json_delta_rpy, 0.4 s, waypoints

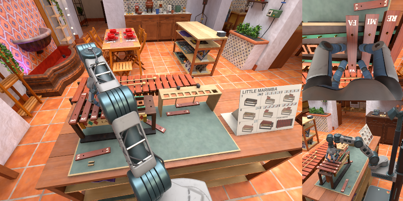R 557 335 259, 0 0 -100, 70 71 0, 58, tips 0 -39 158, 38 0 158, 0 38 158, -39 0 158. Base. Head -8 43. Camera 22 152 723, 73 -10 -68, -14 -99 0

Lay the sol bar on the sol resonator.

{"arm": {"position": {"x": -0.3, "y": -1.3, "z": 20.3}, "rotation": {"roll": 0.0, "pitch": 0.0, "yaw": -0.1}, "grip": 0.37, "thumb": {"thumb_x": 0.0, "thumb_y": 0.1, "thumb_z": 0.0}, "index": {"index_x": 0.4, "index_y": 0.0, "index_z": 0.2}, "middle": {"middle_x": 0.0, "middle_y": 0.4, "middle_z": 0.2}, "ring": {"ring_x": 0.1, "ring_y": 0.0, "ring_z": 0.1}}, "base": {"forward": 0.1, "left": 0.0, "turn_left": 0.0}}
